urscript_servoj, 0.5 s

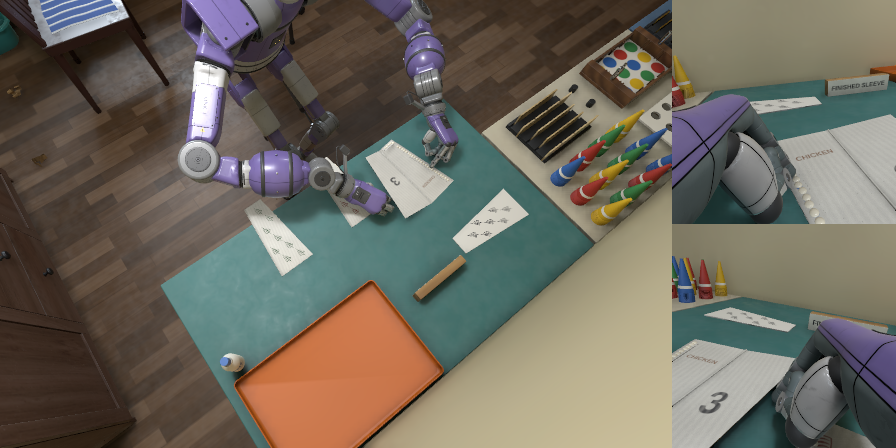R joints 92 55 -77 106 28 -28 83, 606 -117 14, 23 53 -81, 96 1 28, 0, tips 21 44 80, 17 46 124, 6 44 75, -10 40 66. L joints 72 39 -48 104 29 -42 63, 619 63 13, 25 -53 -81, -96 -1 -29, 0, tips 21 -44 80, 17 -48 125, 7 -44 74, -10 -40 66. Torso joints 304. Base. Camera 822 -548 1021, -25 26 -93, 71 70 1
servoj([1.6007, 0.9652, -1.3377, 1.8466, 0.4912, -0.4919, 1.4432]) # right
rq_move(255) # right
set_thumb([0.021, 0.044, 0.080]) # right
set_index([0.017, 0.046, 0.124]) # right
set_middle([0.006, 0.044, 0.075]) # right
set_ring([-0.010, 0.040, 0.066]) # right
servoj([1.2516, 0.6739, -0.8438, 1.8075, 0.4984, -0.7327, 1.0952]) # left
rq_move(255) # left
set_thumb([0.021, -0.044, 0.080]) # left
set_index([0.017, -0.048, 0.125]) # left
set_middle([0.007, -0.044, 0.074]) # left
set_ring([-0.010, -0.040, 0.066]) # left
set_torso([0.304])
set_base([0.000, 0.000, 0.0000])

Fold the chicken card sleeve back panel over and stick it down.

servoj([1.6474, 0.9165, -1.3177, 1.8791, 0.5268, -0.5932, 1.4380]) # right
set_index([0.017, 0.047, 0.125]) # right
set_ring([-0.010, 0.040, 0.067]) # right
servoj([1.2464, 0.6687, -0.8528, 1.7908, 0.4990, -0.7326, 1.0907]) # left
set_thumb([0.022, -0.044, 0.081]) # left
set_base([0.000, 0.000, -0.0004])
